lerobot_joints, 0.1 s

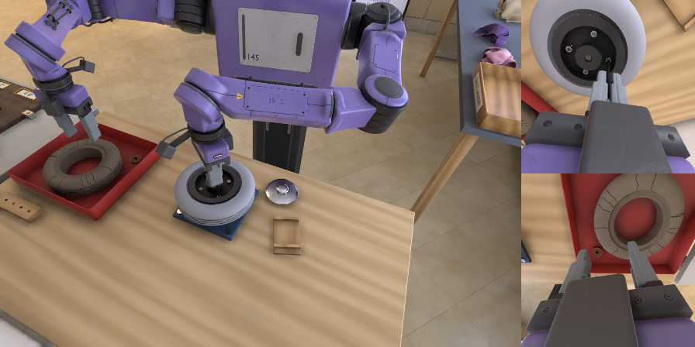R joints 126 86 58 112 -49 -114 62, 430 -420 171, 0 0 -100, 0 -100 0, 56. L joints 82 5 101 80 -58 -123 -114, 480 -67 149, 0 0 -100, 76 65 0, 8. Torso joints 712. Base. Camera 888 120 637, -67 -13 -73, -21 98 2
{"right_j1.pos": 125.7, "right_j2.pos": 86.4, "right_j3.pos": 58.5, "right_j4.pos": 111.9, "right_j5.pos": -49.2, "right_j6.pos": -113.6, "right_j7.pos": 62.2, "right_grip.pos": 60, "left_j1.pos": 81.7, "left_j2.pos": 5.1, "left_j3.pos": 101.3, "left_j4.pos": 80.4, "left_j5.pos": -57.5, "left_j6.pos": -122.7, "left_j7.pos": -113.7, "left_grip.pos": 9, "t1.pos": 712.2, "forward.pos": 0.0, "left.pos": 0.0, "turn_left.pos": 0.0}

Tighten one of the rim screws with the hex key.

{"right_j1.pos": 125.7, "right_j2.pos": 86.5, "right_j3.pos": 58.5, "right_j4.pos": 111.9, "right_j5.pos": -49.2, "right_j6.pos": -113.7, "right_j7.pos": 62.3, "right_grip.pos": 60, "left_j1.pos": 87.1, "left_j2.pos": 6.3, "left_j3.pos": 95.2, "left_j4.pos": 80.5, "left_j5.pos": -55.1, "left_j6.pos": -115.9, "left_j7.pos": -79.2, "left_grip.pos": 0, "t1.pos": 711.8, "forward.pos": 0.0, "left.pos": 0.0, "turn_left.pos": 0.0}
